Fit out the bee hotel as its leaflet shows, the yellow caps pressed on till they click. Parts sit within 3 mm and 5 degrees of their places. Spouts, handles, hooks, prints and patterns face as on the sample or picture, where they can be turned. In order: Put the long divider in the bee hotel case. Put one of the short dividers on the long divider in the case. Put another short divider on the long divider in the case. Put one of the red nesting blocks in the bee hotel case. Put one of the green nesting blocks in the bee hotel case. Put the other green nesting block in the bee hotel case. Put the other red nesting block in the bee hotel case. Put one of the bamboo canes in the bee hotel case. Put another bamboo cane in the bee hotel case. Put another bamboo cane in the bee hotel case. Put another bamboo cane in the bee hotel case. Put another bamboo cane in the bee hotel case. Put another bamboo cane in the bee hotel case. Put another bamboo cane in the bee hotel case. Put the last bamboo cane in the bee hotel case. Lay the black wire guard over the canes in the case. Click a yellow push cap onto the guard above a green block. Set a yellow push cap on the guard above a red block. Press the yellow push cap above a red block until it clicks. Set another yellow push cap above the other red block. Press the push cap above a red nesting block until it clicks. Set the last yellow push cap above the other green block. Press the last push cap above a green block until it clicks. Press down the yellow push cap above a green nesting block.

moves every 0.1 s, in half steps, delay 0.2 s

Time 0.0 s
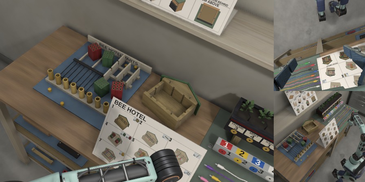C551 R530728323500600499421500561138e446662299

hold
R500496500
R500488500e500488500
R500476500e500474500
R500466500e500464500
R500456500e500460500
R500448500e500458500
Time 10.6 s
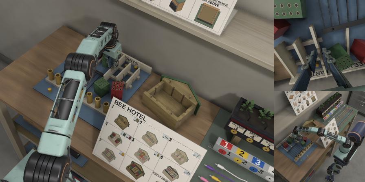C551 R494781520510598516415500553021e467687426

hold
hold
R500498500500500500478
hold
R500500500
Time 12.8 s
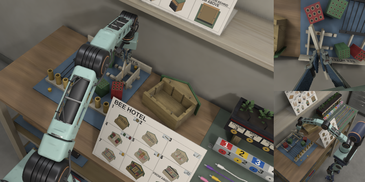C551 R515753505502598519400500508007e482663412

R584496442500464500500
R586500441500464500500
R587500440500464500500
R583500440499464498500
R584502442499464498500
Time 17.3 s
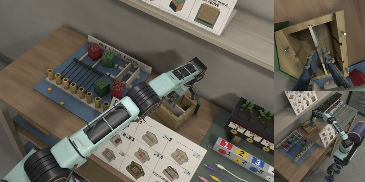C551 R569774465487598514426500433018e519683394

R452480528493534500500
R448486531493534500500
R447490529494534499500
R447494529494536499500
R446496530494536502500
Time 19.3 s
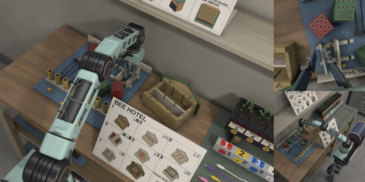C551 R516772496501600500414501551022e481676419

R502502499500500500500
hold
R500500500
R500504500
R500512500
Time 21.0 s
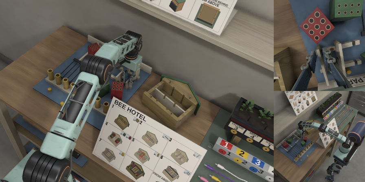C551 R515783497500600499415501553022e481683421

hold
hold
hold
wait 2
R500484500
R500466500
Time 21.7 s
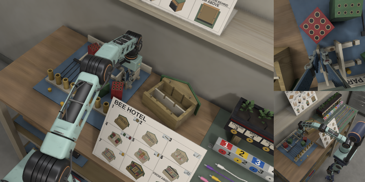C551 R515783497500600499415501553007e481683421

R502446499500502500500
R507430493500504500500
R523416481500506500500
R538414466500508500500
R555428453500510500500
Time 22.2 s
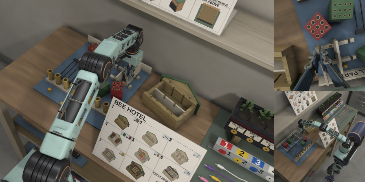C551 R516770496501600500417501555007e481674418

R567446441498508501500
R579466433498508501500
R582482431500508500500
R582492431500510500500
R580498432499510498500
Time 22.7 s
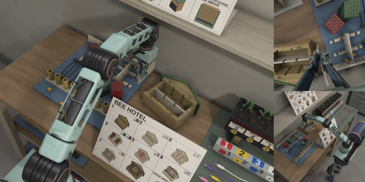C551 R532755483500600500421500561007e486664410

R584504427497508499500
R583506429500508500500
R580512432500508500500
R571518441499508498500
R548526460
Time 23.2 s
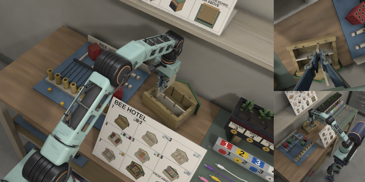C551 R556755461500600500427500568007e499660400

R521528482500502500500
R506518494
R500506500
hold
hold
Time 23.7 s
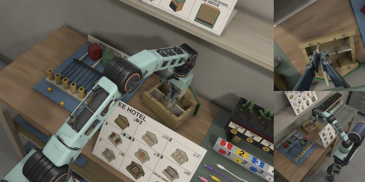C551 R565760454500600499429501570007e503662398

R500504500
R498512501499502498500
R498516501
R498516501
R500518500
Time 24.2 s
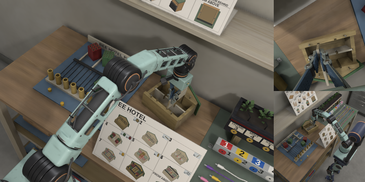C551 R565762454501600499430501571007e503663399

R500520500
R500522500
R499524498
R500532500
R500540500
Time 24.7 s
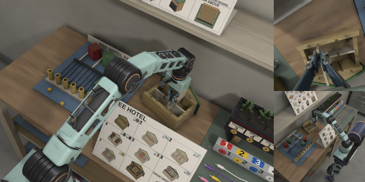C551 R565767454501600499430502571007e503665400

R500546500
R500546500
R501538502502500499500
R500530500
R500516500
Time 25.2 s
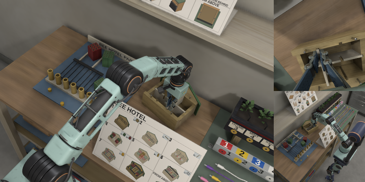C551 R565779454501600499430501571007e505671402

R500508500
R500504500
hold
hold
R500502500500500500511
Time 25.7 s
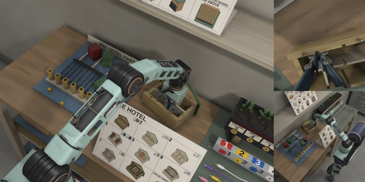C551 R565782454501600499430501571007e506672402

hold
hold
hold
R500490500
R500476500
R497454502500498500500
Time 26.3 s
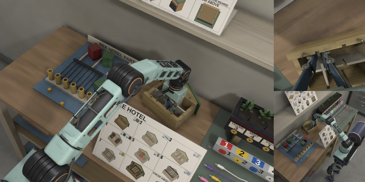C551 R565782454501600499430501571018e506671402

R489428509500496500500
R471422525502496499504
R448438545502494499500
R432464560502494499500
R424482570502492499500
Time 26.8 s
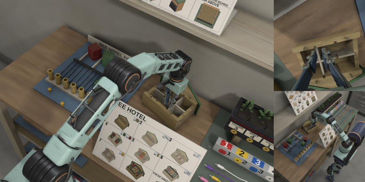C551 R562768456501600500428501569021e502664401

R423494568502492499500
R423500568502494499500
R421502569503494498500
R419502570503492498500
R419500570503492498500
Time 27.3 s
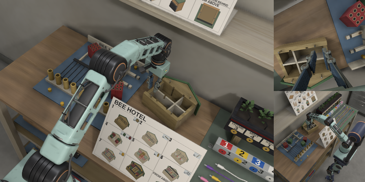C551 R540763476503600502423501564022e489662408

R421502569503494501500
R421506569503494501500
R423512568503492498500
R423520565503492498500
R428530562503494498500
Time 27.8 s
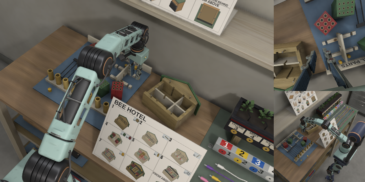C551 R518764495504600505419501559022e478669417

R451536546502496499500
R475536523503496501500
R493528507503498501500
hold
R500502500
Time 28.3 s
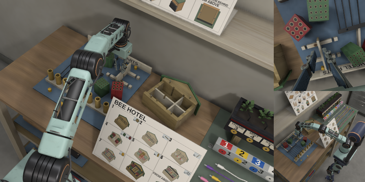C551 R504772507505600506416501555022e474679422

hold
hold
R500508500
R500518500
R500532500
R500540500
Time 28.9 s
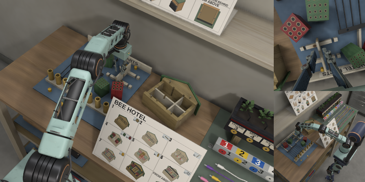C551 R504774507505600507416501555022e474680423

R500536500
R501524502
hold
R500502500
R498498501500500500478
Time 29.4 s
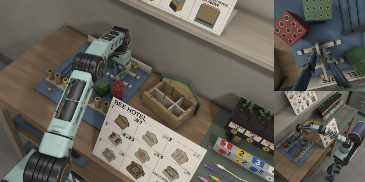C551 R504783507505600507416501555022e474684424

hold
R500500500
hold
hold
hold
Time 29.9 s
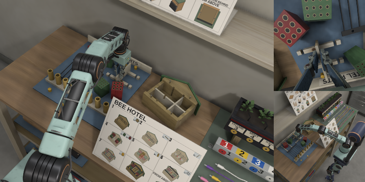C551 R504783507505600507416501555007e474684424

hold
hold
R500486500
R500468500
R503444498500502500500
R507430493500504500500
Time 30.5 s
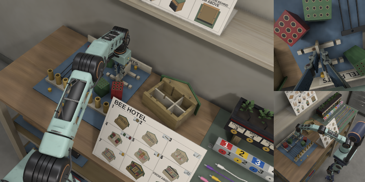C551 R504779508505600507416501555007e474682423

R523418483500506500500
R537416469500508500500
R558426456498508501500e512448471
R570446446498508501500e521454470
R578466441498508501500
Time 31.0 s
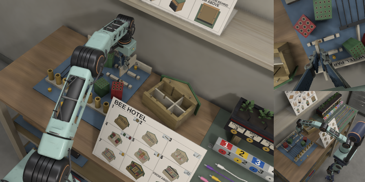C551 R510760503506600507419500559007e475671419

R582480436500508500500
R586492434499508498500
R586498434499508498500
R585502436500508500500
R585506436500508500500
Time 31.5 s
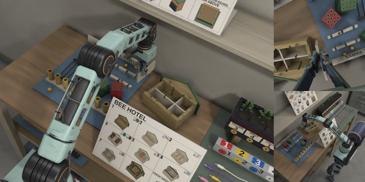C551 R535754484506600506425501566007e485659408

R582514436497508499500
R573518444499506498500
R549524462500506500500
R524528482
R507520496
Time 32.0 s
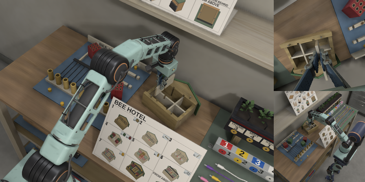C551 R554757468506600506429500571007e494659402

hold
hold
hold
hold
R500506500
R500512500
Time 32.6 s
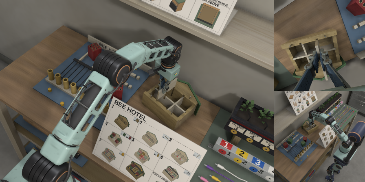C551 R555760468506600505429501571007e495660403

R500516500
R500516500
R500518500502500499500
R500520500
R500520500
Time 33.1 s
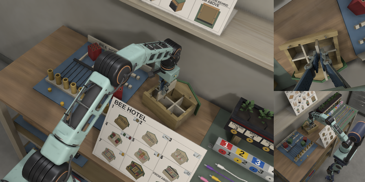C551 R555764468506600506429500571007e496661403

R500524500
R500532500
R500540500
R500546500
R500546500
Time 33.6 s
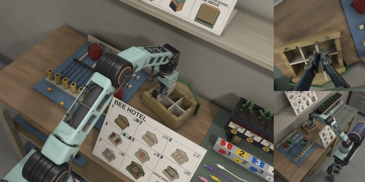C551 R555772468506600506429500571007e497665405

R500538500
R500528500
R500516500
R500510500
hold
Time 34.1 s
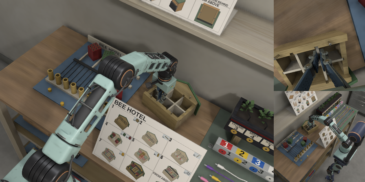C551 R555781467506600506429500571007e498669407

hold
R500502500500500500511
hold
hold
hold
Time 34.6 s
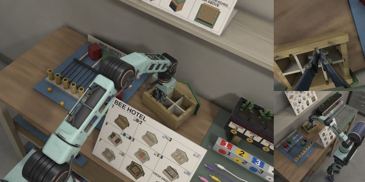C551 R555782467506600506429500571017e499670407

R500496500
R500482500
R498464501500502500500
R490440504498512501500
R477424505499524503540
